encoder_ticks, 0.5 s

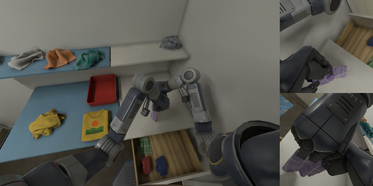R joints 47 31 -41 100 63 -99 -64, 457 -176 996, 15 7 -99, 18 98 10, 0, tips 16 42 122, 23 53 125, 8 52 125, -12 47 122, -28 49 109. L joints -42 39 -3 85 23 -102 -58, 379 -162 1003, 21 9 -97, 29 94 15, 0, tips 14 -42 125, 22 -49 125, 4 -49 126, -13 -47 122, -27 -48 109. Torso joints 665. Base. Head -10 52. Camera 112 -19 1520, 60 -10 -79, -17 -98 0
2579,2402,1576,3181,2768,925,1316,0,16,42,122,23,53,125,8,52,125,-12,47,122,-28,49,109,1571,2494,2017,3017,2313,892,1392,0,14,-42,125,22,-49,125,4,-49,126,-13,-47,122,-27,-48,109,665,0,0,2048,1935,2639

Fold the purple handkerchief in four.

2608,2401,1592,3164,2772,915,1288,0,20,75,103,19,30,114,5,40,119,-12,47,122,-28,49,109,1557,2523,2009,2958,2316,921,1384,0,21,-84,99,18,-25,112,5,-36,119,-13,-48,122,-28,-49,109,665,0,0,2048,1935,2639
